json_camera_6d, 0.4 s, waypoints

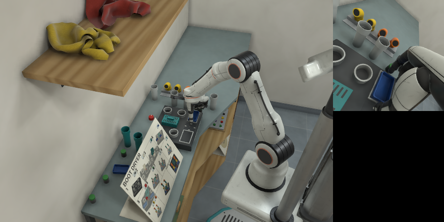R 162 15 1762, 3 74 68, 31 -65 69, 62, tips 21 10 177, 21 123 178, 9 62 104, -14 58 90, -30 56 80. Base. Camera 1283, -2 -74 -67
{"arm": {"position": [0.162, 0.015, 1.762], "rotation": [-0.950, -0.189, 0.247, 0.310, -0.649, 0.695], "gripper": 0.062, "thumb": [0.021, 0.010, 0.177], "index": [0.021, 0.123, 0.178], "middle": [0.009, 0.062, 0.104], "ring": [-0.014, 0.058, 0.090], "little": [-0.030, 0.056, 0.080]}, "base": [0.000, 0.000, 0.000]}

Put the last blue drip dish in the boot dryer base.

{"arm": {"position": [0.079, 0.001, 1.671], "rotation": [-0.954, -0.179, 0.240, 0.298, -0.650, 0.699], "gripper": 0.063, "thumb": [0.022, 0.009, 0.177], "index": [0.021, 0.124, 0.178], "middle": [0.009, 0.062, 0.105], "ring": [-0.014, 0.057, 0.093], "little": [-0.030, 0.056, 0.084]}, "base": [0.000, 0.000, 0.000]}
